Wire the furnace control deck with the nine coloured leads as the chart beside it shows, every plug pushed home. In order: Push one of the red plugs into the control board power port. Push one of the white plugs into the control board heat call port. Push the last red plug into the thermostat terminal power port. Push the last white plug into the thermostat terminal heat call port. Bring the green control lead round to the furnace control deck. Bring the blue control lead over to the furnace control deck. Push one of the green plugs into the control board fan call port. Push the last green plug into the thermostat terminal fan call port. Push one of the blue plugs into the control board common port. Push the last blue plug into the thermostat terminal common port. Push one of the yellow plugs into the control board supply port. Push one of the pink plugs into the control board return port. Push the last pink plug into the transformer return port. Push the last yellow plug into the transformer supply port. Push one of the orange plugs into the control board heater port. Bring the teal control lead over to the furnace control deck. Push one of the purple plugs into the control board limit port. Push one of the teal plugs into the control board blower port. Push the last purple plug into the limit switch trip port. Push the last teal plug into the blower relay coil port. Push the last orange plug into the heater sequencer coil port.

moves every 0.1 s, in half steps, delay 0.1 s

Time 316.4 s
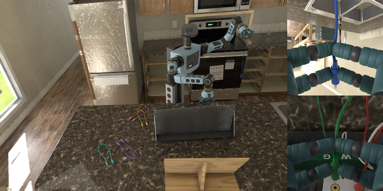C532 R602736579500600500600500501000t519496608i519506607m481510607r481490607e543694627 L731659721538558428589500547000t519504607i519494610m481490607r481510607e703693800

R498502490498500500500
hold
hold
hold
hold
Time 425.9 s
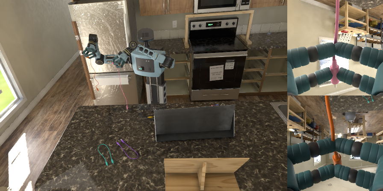C532 R365660676485558420598500482000t519496608i519505608m481504605r481494605e370695756 L429658620429557459550500414000t519505609i519494607m481490607r481510607e534666642

hold
hold
hold
hold
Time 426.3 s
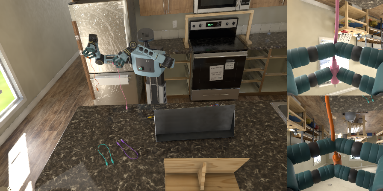C532 R365660676485558420598500482000t519496608i519505608m481504605r481494605e370695756 L429658620429557459550500414000t519505609i519494607m481490607r481510607e534666642

hold
hold
hold
hold
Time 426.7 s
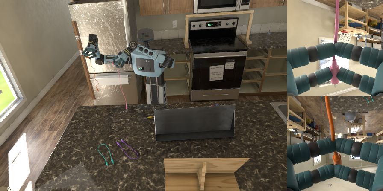C532 R365660676485558420598500482000t519496608i519505608m481504605r481494605e370695756 L429658620429557459550500414000t519505609i519494607m481490607r481510607e534666642

hold
hold
hold
hold
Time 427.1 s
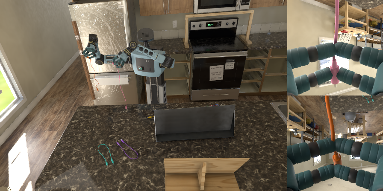C532 R365660676485558420598500482000t519496608i519505608m481504605r481494605e370695756 L429658620429557459550500414000t519505609i519494607m481490607r481510607e534666642

hold
hold
hold
hold
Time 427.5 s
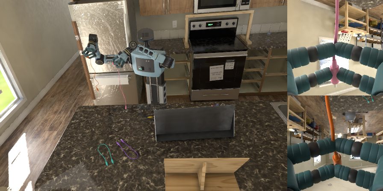C532 R365660676485558420598500482000t519496608i519505608m481504605r481494605e370695756 L429658620429557459550500414000t519505609i519494607m481490607r481510607e534666642

hold
hold
hold
hold
hold
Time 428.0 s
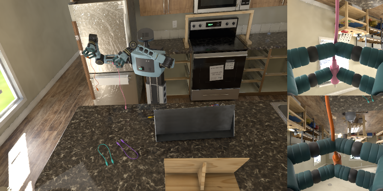C532 R365660676485558420598500482000t519496608i519505608m481504605r481494605e370695756 L429658620429557459550500414000t519505609i519494607m481490607r481510607e534666642

hold
hold
hold
hold
hold
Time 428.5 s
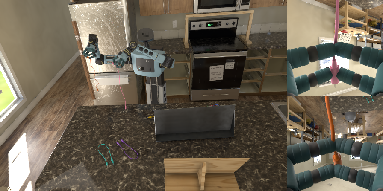C532 R365660676485558420598500482000t519496608i519505608m481504605r481494605e370695756 L429659620429557459550500414000t519505609i519494607m481490607r481510607e534666642

hold
hold
hold
hold
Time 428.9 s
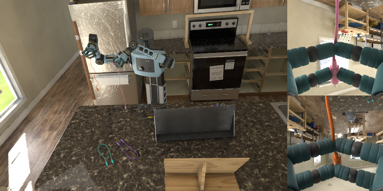C532 R365660676485558420598500482000t519496608i519505608m481504605r481494605e370695756 L429658620429557459550500414000t519505609i519494607m481490607r481510607e534666642

hold
hold
hold
hold
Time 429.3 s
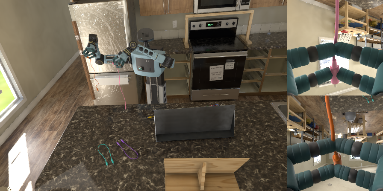C532 R365660676485558420598500482000t519496608i519505608m481504605r481494605e370695756 L429658620429557459550500414000t519505609i519494607m481490607r481510607e534666642

hold
hold
hold
hold
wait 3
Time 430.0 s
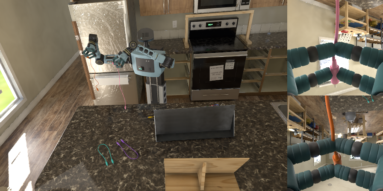C532 R365660676485558420598500482000t519496608i519505608m481504605r481494605e370695756 L429658620429557459550500414000t519505609i519494607m481490607r481510607e534666642

hold
hold
hold
hold
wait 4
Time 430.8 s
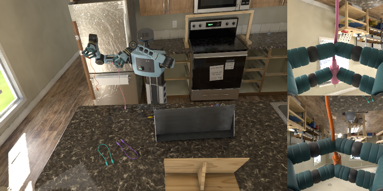C532 R365660676485558420598500482000t519496608i519505608m481504605r481494605e370695756 L429658620429557459550500414000t519505609i519494607m481490607r481510607e534666642

hold
hold
hold
hold
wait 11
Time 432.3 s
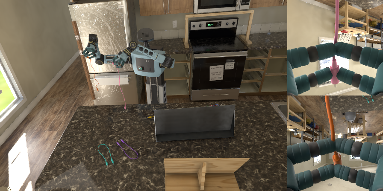C532 R365660676485558420598500482000t519496608i519505608m481504605r481494605e370695756 L429658620429557459550500414000t519505609i519494607m481490607r481510607e534666642

hold
hold
hold
hold
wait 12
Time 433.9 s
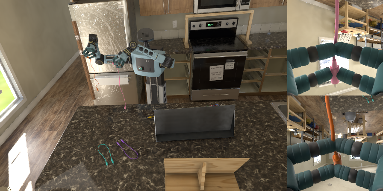C532 R365660676485558420598500482000t519496608i519505608m481504605r481494605e370695756 L429658620429557459550500414000t519505609i519495606m481490607r481510607e534666642

hold
hold
hold
hold
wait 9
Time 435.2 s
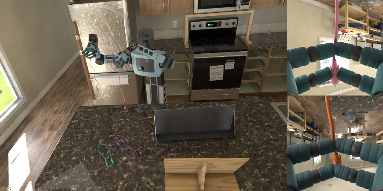C532 R365660676485558420598500482000t519496608i519505608m481504605r481494605e370695756 L429658620429557459550500414000t519505609i519495606m481490607r481510607e534666642

hold
hold
hold
hold
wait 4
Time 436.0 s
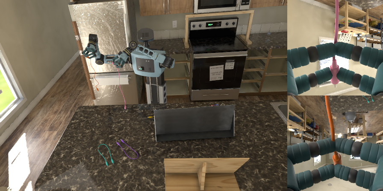C532 R365660676485558420598500482000t519496608i519505608m481504605r481494605e370695756 L429658620429557459550500414000t519505609i519495607m481490607r481510607e534666642

hold
hold
hold
hold
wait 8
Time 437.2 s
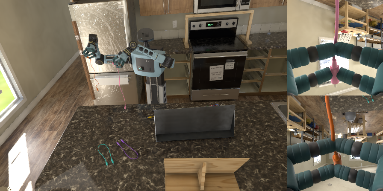C532 R365660676485558420598500482000t519496608i519505608m481504605r481494605e370695756 L429658620429557459550500414000t519505609i519494607m481490607r481510607e534666642

hold
hold
hold
hold
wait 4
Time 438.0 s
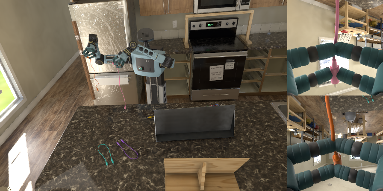C532 R365660676485558420598500482000t519496608i519505608m481504605r481494605e370695756 L429658620429557459550500414000t519505609i519494607m481490607r481510607e534666642

hold
hold
hold
hold
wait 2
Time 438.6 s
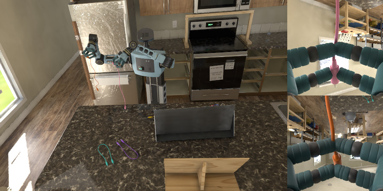C532 R365660676485558420598500482000t519496608i519505608m481504605r481494605e370695756 L429658620429557459550500414000t519505609i519494607m481490607r481510607e534666642

hold
hold
hold
hold
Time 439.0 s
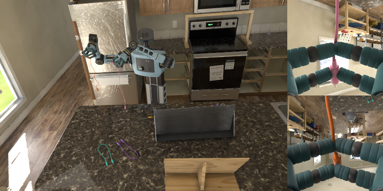C532 R365660676485558420598500482000t519496608i519505608m481504605r481494605e370695756 L429658620429557459550500414000t519505609i519495607m481490607r481510607e534666642

hold
L520504502500496498500
L540508503502492498500
L572516503504486496500
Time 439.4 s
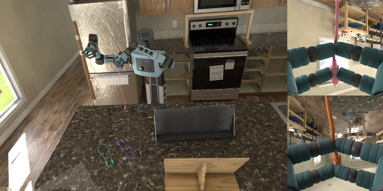C532 R364660676485558420598500482000t519496608i519505608m481504605r481494605e370695756 L430659620430557458551500414000t519505609i519495607m481490607r481510607e535666642

L602524502504482494500
L628530503506478492500e596510494
L646536503506474490500
L656538505508472490500
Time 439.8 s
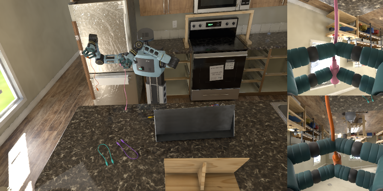C532 R365660676485558420598500482000t519496608i519505608m481504605r481494605e370695756 L446663620435560453559500419000t519505609i519495607m481490607r481510607e545668641

L660540505510470488500
L662540505510470488500
L662542505510470488500
L658546503512470488500e605532534
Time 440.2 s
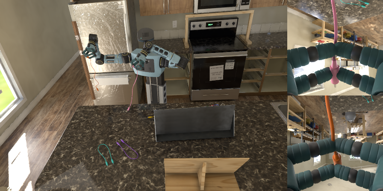C532 R365660677485558420598500482000t519496608i519505608m481504605r481494605e370695757 L471669620446565446571501430000t519505609i519494607m481490607r481510607e564671642

L652552501514470486500e599532540
L642566493520470482500
L630580487526470481500
L617598476534470477500
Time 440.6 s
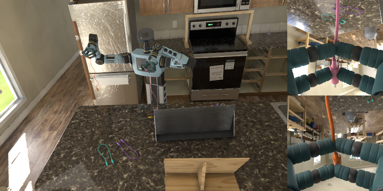C532 R365660677485558420598500482000t519496608i519505608m481504605r481494605e370695756 L494678620460572444581500442000t519505609i519494607m481490607r481510607e581677648

L605612470541470475500
L597620464545472475500
L593624464544472477500
L593624464544472479500
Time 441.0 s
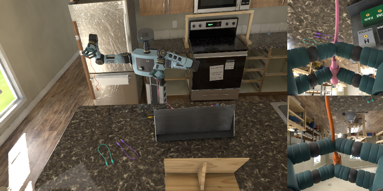C532 R365660676485558420598500482000t519496608i519505608m481504605r481494605e370695756 L511696615477587456590501456000t519505609i519494607m481490607r481509607e589684652

L595622462542472481500
L595620460538472485500
L597620456534472487500
L599620454528472491500
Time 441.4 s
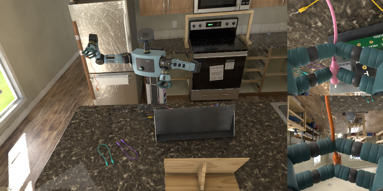C532 R365660676485558420598500482000t519496608i519505608m481504605r481494605e370695756 L526716608491596475595501470000t519505609i519494607m481490607r481509607e594690655

L599620452524474492500
L601620452520474494500
L601618450518474496500
L599616448518474496500
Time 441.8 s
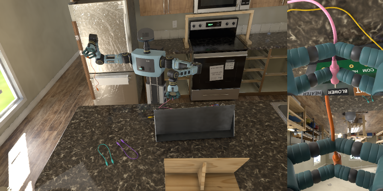C532 R365660676485558420598500482000t519496608i519505608m481504605r481494605e370695756 L542736601498599489599501484000t519505609i519494607m481490607r481509606e597694659

L595614442516476496500
L579606432512480498500e477510472
L562596421508484498500e461510455
L540576417504490498500e447510445
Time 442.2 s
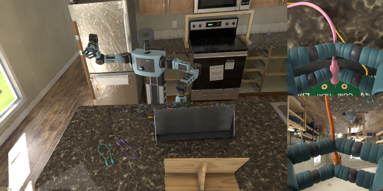C532 R365660676485558420598500482000t519496608i519505608m481504605r481494605e370695757 L556754591499600499600501497000t519505609i519494607m481490607r481509606e597697658

L522556420500494498500e441514445
L509534436e451508457
L503518456
L498506476
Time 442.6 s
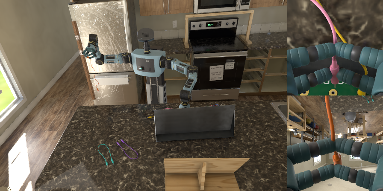C532 R365660676485558420598500482000t519496608i519505608m481504605r481494605e370695757 L560763579500600502600500501000t519505609i519494607m481490607r481509606e588699650

hold
hold
hold
hold
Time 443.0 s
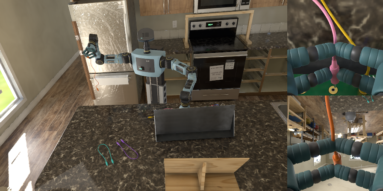C532 R365660676485558420598500482000t519496608i519505608m481504605r481494605e370695756 L560764577500600500600500501000t519505609i519494607m481490607r481509606e586699648

hold
hold
hold
L500498502
L498498502
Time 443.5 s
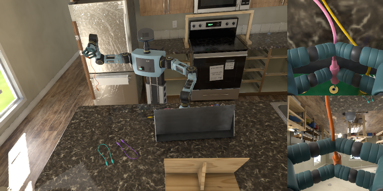C532 R365660676485558420598500482000t519496608i519505608m481504605r481494605e370695756 L560764576500600500600500501000t519505608i519494607m481490607r481509606e586699648

hold
hold
hold
hold
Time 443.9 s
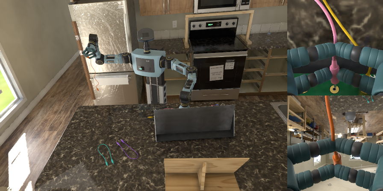C532 R365660676485558420598500482000t519496608i519505608m481504605r481494605e370695756 L559764576500600500600500501000t519505609i519494607m481490607r481509606e586699648

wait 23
L500504492498504500500
L502508484496508500500
L502510480
L502510482496504500500
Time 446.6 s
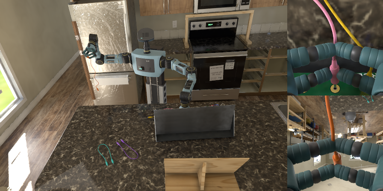C532 R365660676485558420598500482000t519496608i519505608m481504605r481494605e370695756 L560765575500600499600500498000t519505609i519494607m481490607r481509606e585699648

L500510484
L500508486
L500504486
L500500488
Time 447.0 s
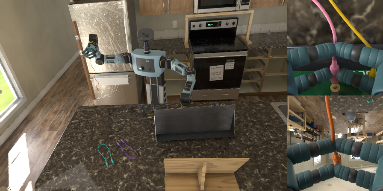C532 R365660676485558420598500482000t519496608i519505608m481504605r481494605e370695756 L560766572500600498600500497000t519505609i519494607m481490607r481509606e582700646

L500496486
L500494484
L500496480
L500496480
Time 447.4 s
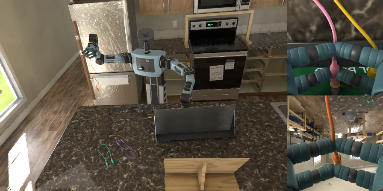C532 R365660677485558420598500482000t519496608i519505608m481504605r481494605e370695756 L560766570500600498600500497000t519505609i519494607m481490607r481509606e580700644

L500498478
L500500478
L500502482m500517485
hold
